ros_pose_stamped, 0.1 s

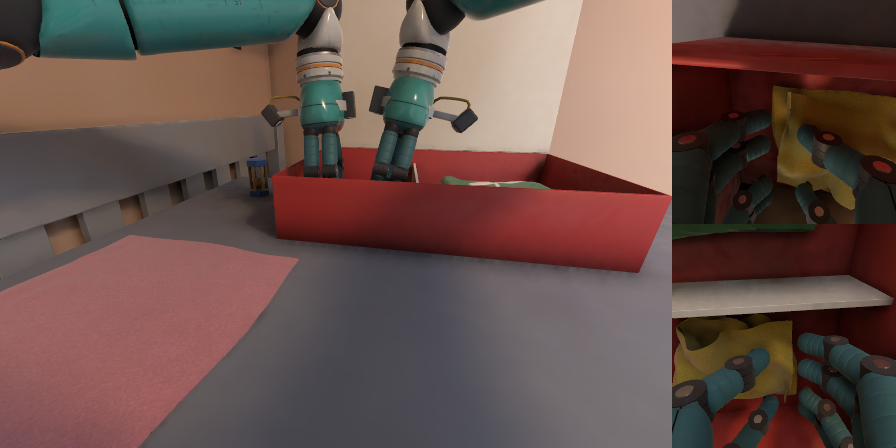R 587 4 849, -8 22 -97, -99 4 9, 21, tips 0 -20 145, 12 19 146, -12 18 147. L 588 73 845, -10 -12 -99, 99 -7 -9, 20, tips 0 19 145, 12 -18 146, -12 -18 146. Base. Head 8 22. Camera 190 13 966, 92 13 -37, 14 -99 0
right_pose: {position: {x: 0.5868, y: 0.0038, z: 0.8492}, orientation: {x: -0.684, y: 0.720, z: 0.107, w: 0.045}}
right_gripper: {position: 0.0213}
right_thumb: {thumb_x: 0.0000, thumb_y: -0.0198, thumb_z: 0.1453}
right_index: {index_x: 0.0115, index_y: 0.0188, index_z: 0.1465}
right_middle: {middle_x: -0.0115, middle_y: 0.0184, middle_z: 0.1466}
left_pose: {position: {x: 0.5879, y: 0.0730, z: 0.8454}, orientation: {x: 0.729, y: 0.680, z: -0.076, w: 0.008}}
left_gripper: {position: 0.0199}
left_thumb: {thumb_x: 0.0000, thumb_y: 0.0191, thumb_z: 0.1453}
left_index: {index_x: 0.0115, index_y: -0.0180, index_z: 0.1464}
left_middle: {middle_x: -0.0115, middle_y: -0.0177, middle_z: 0.1464}
base: {forward: 0.0000, left: 0.0000, turn_left: 0.000}
head: {pan: 0.138, tilt: 0.384}

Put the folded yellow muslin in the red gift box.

right_pose: {position: {x: 0.5861, y: 0.0029, z: 0.8638}, orientation: {x: -0.682, y: 0.722, z: 0.106, w: 0.047}}
right_gripper: {position: 0.0215}
right_thumb: {thumb_x: 0.0000, thumb_y: -0.0199, thumb_z: 0.1453}
right_index: {index_x: 0.0115, index_y: 0.0189, index_z: 0.1464}
right_middle: {middle_x: -0.0115, middle_y: 0.0192, middle_z: 0.1465}
left_pose: {position: {x: 0.5892, y: 0.0733, z: 0.8605}, orientation: {x: 0.728, y: 0.682, z: -0.071, w: 0.012}}
left_gripper: {position: 0.0197}
left_thumb: {thumb_x: 0.0000, thumb_y: 0.0187, thumb_z: 0.1454}
left_index: {index_x: 0.0115, index_y: -0.0180, index_z: 0.1462}
left_middle: {middle_x: -0.0115, middle_y: -0.0172, middle_z: 0.1467}
base: {forward: 0.0000, left: 0.0001, turn_left: 0.000}
